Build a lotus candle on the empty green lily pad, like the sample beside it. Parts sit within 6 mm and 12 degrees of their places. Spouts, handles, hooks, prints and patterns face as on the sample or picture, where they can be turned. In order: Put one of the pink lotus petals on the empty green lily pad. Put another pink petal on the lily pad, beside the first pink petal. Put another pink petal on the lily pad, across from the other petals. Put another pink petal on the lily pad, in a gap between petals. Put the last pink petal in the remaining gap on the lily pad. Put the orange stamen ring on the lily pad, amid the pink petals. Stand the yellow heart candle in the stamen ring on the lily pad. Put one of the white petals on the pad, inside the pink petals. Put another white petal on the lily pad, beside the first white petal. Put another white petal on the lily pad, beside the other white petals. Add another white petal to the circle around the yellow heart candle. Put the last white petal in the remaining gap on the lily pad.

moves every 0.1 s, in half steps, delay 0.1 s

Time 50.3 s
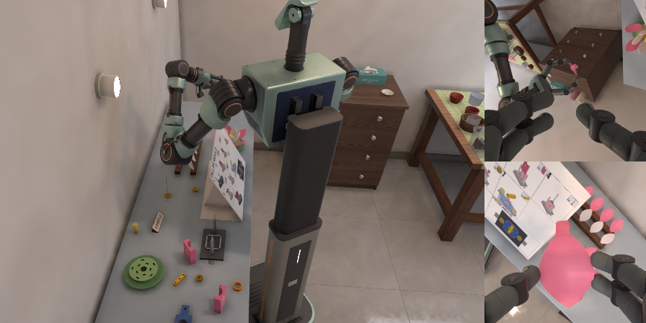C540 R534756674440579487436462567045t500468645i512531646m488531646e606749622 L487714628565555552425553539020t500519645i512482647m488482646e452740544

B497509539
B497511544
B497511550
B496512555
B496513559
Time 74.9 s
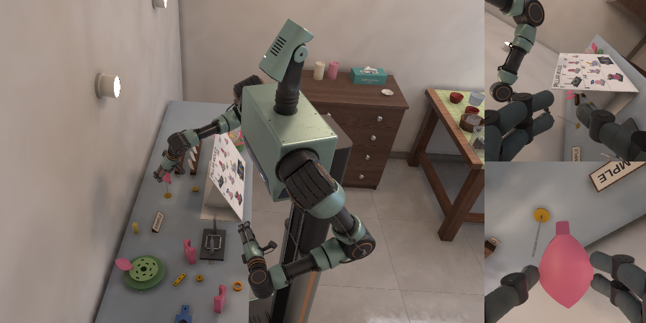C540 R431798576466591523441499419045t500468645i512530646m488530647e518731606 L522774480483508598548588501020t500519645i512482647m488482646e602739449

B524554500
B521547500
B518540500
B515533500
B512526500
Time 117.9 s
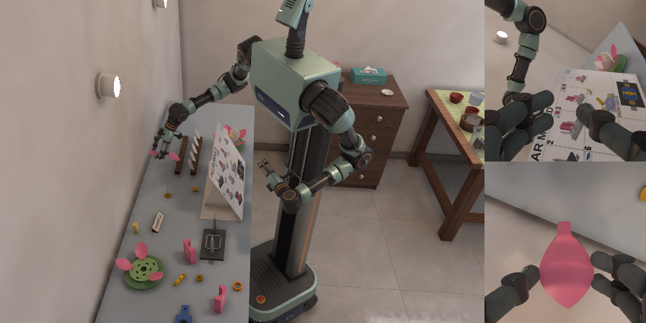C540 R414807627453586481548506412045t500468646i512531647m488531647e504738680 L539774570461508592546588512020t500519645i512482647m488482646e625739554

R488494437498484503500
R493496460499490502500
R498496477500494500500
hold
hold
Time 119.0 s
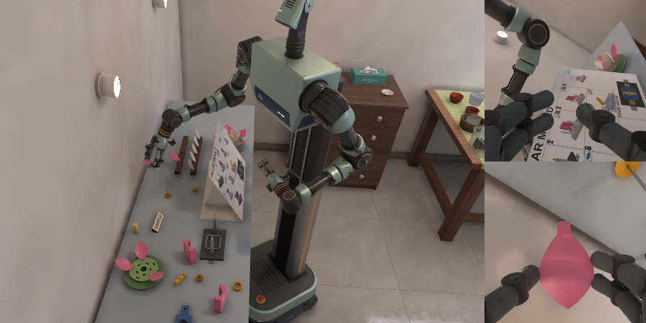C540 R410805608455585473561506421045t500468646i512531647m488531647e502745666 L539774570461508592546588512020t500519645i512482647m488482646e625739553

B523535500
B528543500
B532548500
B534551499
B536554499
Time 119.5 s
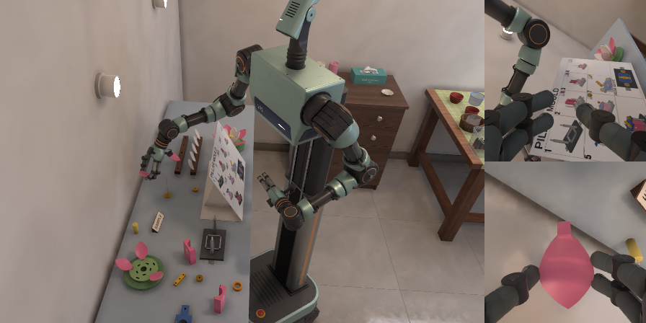C540 R409805584455585473561506421045t500468646i512531647m488531647e502745642 L539774546461508592546588512020t500519645i512482647m488482646e625739530

B535553500
B534551500
B531547500
B527541500
B522534500
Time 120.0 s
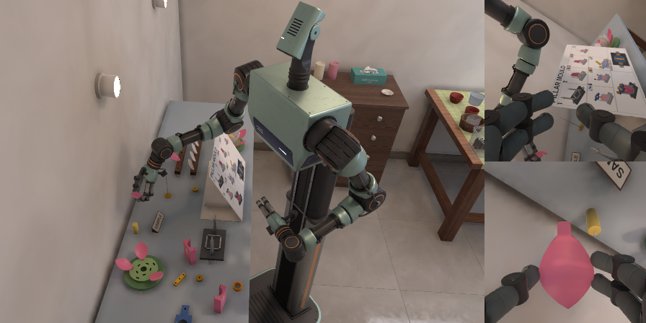C540 R408805551455585473561506421045t500468646i512531647m488531647e501745609 L537774512461508592546588512020t500519645i512482647m488482646e623739497

B516524500
B510514500
hold
hold
hold
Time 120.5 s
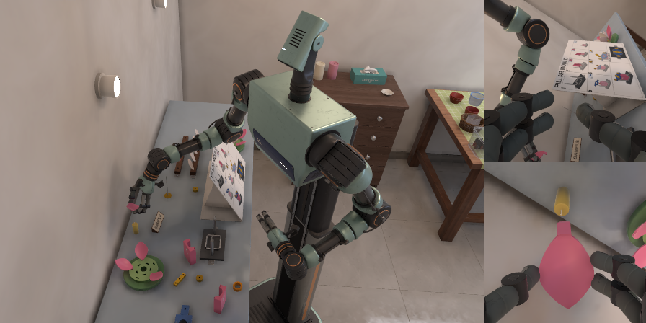C540 R407805537455585473560507421045t500468646i512531647m488531647e500745596 L537774498461508592546588512020t500519645i512482647m488482646e623739483

hold
hold
hold
R503500481500496500500
R505502467500492500500
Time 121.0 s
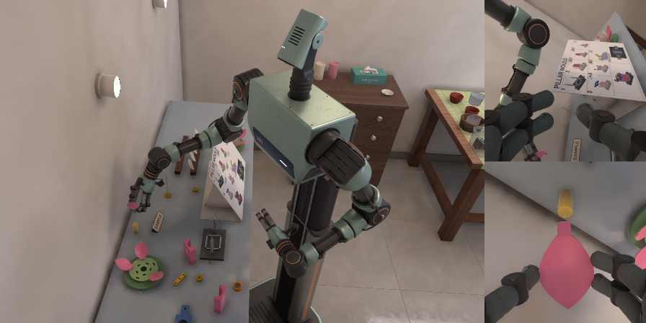C540 R407805538455585473561506421045t500468646i512531647m488531647e500745596 L537774499461508592546588512020t500519645i512482647m488482646e622739483

R509504442498486499500
R513506415497480501500
R514506394496476499500
R517508387497472498500
R518510385497472498500
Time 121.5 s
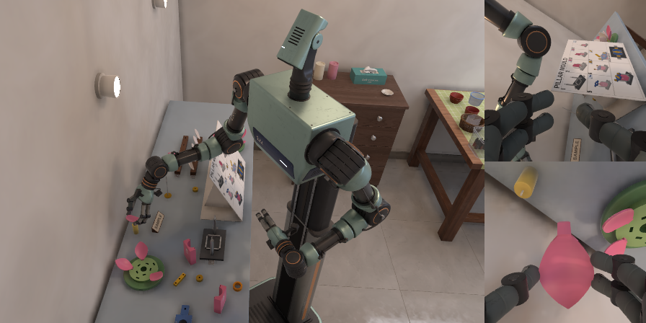C540 R409807523459585466570505429045t500468646i512531647m488531647e501751581 L536774499461508592546588512020t500519645i512482647m488482646e622739483

R517514382496472499500
R518516385496472499500
R519518391496472499500
R519520391497472498500
R518522399498474499500
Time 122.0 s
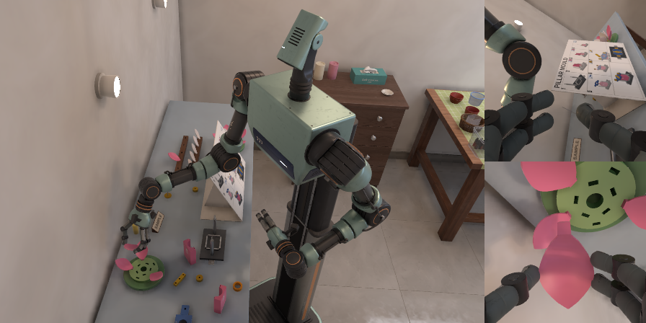C540 R414811491471584454586502449045t500468646i512531647m488531647e498752556 L536774499461508592546588512020t500519645i512482647m488482646e622739483

R517522420498480499500
R513524447498486499500
R508532474
R502538494
R499536504
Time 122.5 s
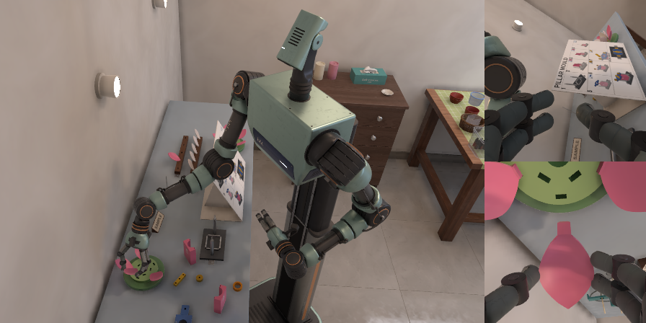C540 R417818469481583448594500466045t500468646i512531647m488531647e492748541 L536774499461508592546588512020t500519645i512482647m488482646e622739483

R499524504
R501514503
R502506501
hold
hold
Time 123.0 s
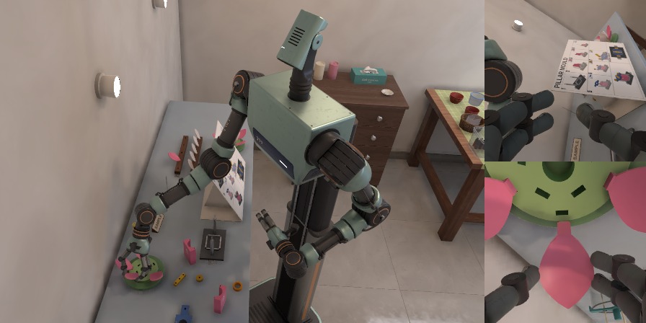C540 R417826469482583448594500466045t500468646i512531647m488531647e490747540 L536774499461508592546588512020t500519645i512482647m488482646e623739483

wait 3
R501498503
hold
R502498504
hold
hold
R499504502
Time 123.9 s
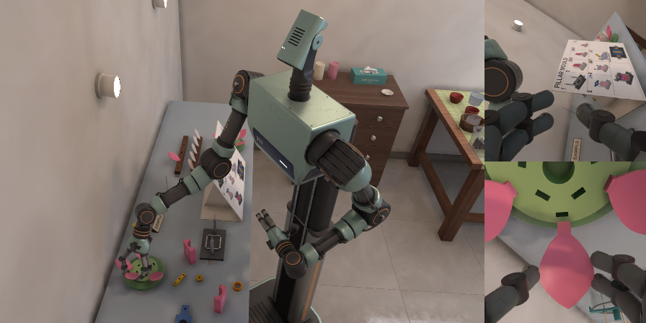C540 R417826470481583448594500466045t500468646i512531647m488531647e490747541 L536774499461508592546588512020t500519645i512482647m488482646e622739483

R498510503498498499500
R499510502
R502510501
R503510499
R503510499
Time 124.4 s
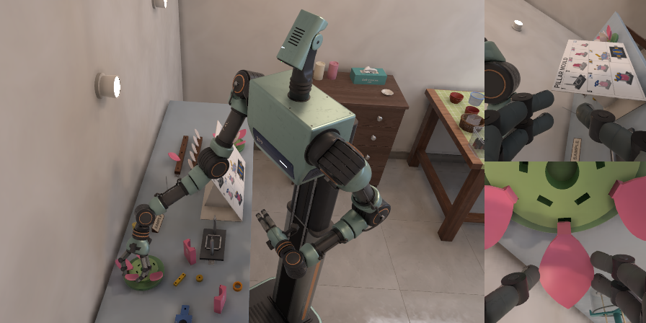C540 R417828470482583447594499467045t500468646i512531647m488531647e488746540 L536774499461508592546588512020t500519645i512482647m488482646e622739483

R503508499
R502508501
R502508501
R502508501
hold
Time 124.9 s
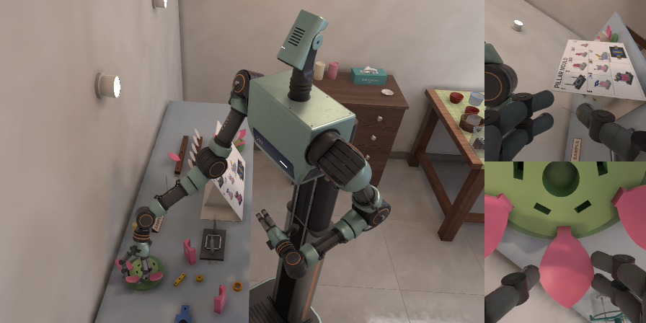C540 R417831470482583447594499467045t500468646i512531647m488531647e486745539 L537774499461508592546588512020t500519645i512482647m488482646e623739483

R502500501
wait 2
Rt500503499
Rt500501500i500499500m500499500
Rt500499500i500501500m500501500
Rt500498500i500502500m500502500
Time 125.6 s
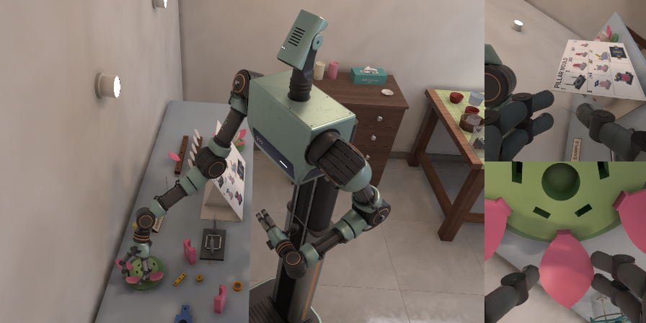C540 R417832470482583447594499467046t500468646i512531647m488531647e485744539 L536774499461508592546588512020t500519645i512482647m488482646e623739483

Rt500498500i500503500m500502500
Ri500502500m500502500
Rt500499500i500501500m500501500
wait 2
R502488504
R503478509
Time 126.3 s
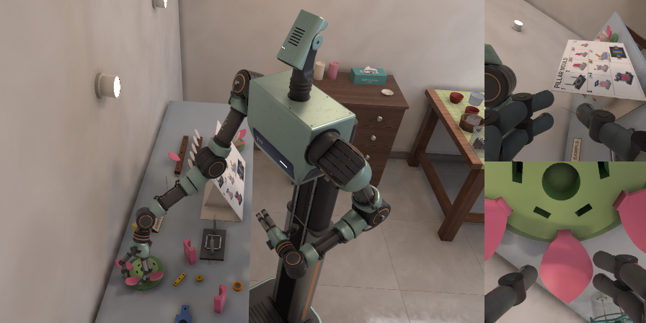C540 R417832470482583447594499467051t500465646i512533647m488533647e485744539 L536774499461508592546588512020t500519645i512482647m488482646e623739483

R506470513
R507466519500502500500
R508470539499506497500
R511476564497510493500
R519476589498514489500
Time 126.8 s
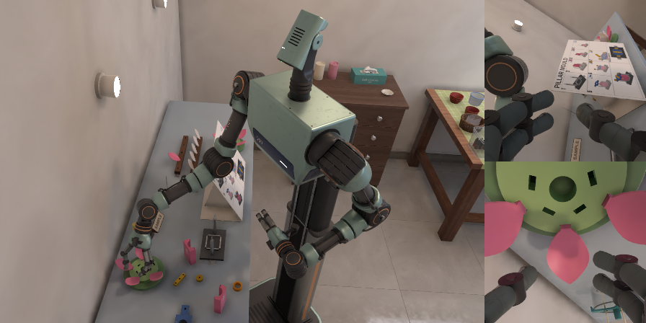C540 R418825475482583448594498465051t500465646i512533647m488533647e492749545 L537774499461508592546588512020t500519645i512482647m488482646e623739483

R528470607497518486500
R533470610495518485500
R536474612495520485500
R538482611495520485500
R540488614498520484500
